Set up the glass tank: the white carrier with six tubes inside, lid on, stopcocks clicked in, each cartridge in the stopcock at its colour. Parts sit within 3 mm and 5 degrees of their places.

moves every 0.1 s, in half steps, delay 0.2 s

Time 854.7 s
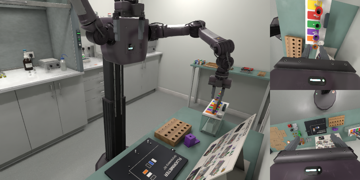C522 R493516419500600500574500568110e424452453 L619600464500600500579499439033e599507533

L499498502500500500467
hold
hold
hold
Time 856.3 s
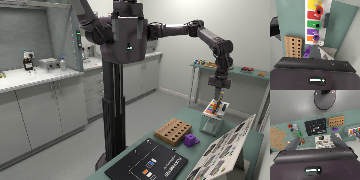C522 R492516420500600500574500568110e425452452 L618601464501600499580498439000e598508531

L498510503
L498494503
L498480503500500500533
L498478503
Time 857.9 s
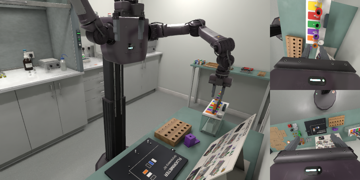C522 R493516419500600500574500568110e424452452 L618599464500600500579500439033e598506532

L471470534
L456456550e512464555
L444450564e509456563
L439448568e504454564
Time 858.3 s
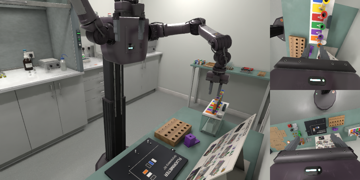C522 R493516419500600500574500568110e424452452 L614594469501600500580500439033e600504537

L440448566e499456561
L445450559e497466556
L459464545e495474537
L474478529e493474522
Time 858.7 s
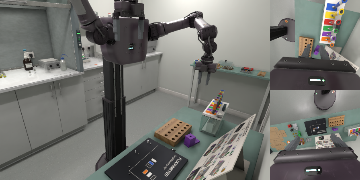C522 R493516420500600500574500568110e424452453 L600582485501600500579499439033e601492556

L487488513e496484507
L495494504e498494499
hold
hold
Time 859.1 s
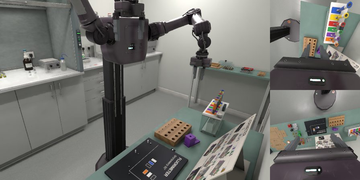C522 R493516419500600500574500568110e424452452 L596579488500600500580500439033e600489559

hold
hold
hold
hold
L499500502
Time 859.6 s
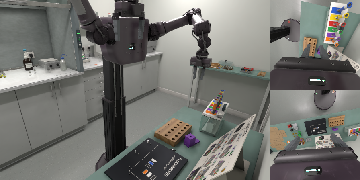C522 R493516419500600500574500568110e424452453 L596579488500600500580500439033e600489559

hold
hold
hold
hold
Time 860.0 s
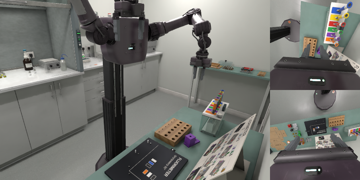C522 R493516419500600500574500568110e424452453 L597579488500600500580500439033e600489559

hold
hold
hold
hold
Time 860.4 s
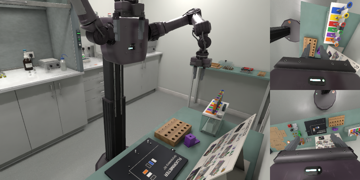C522 R493516419500600500574500568110e424452453 L597579488500600500580500439033e600489559

done
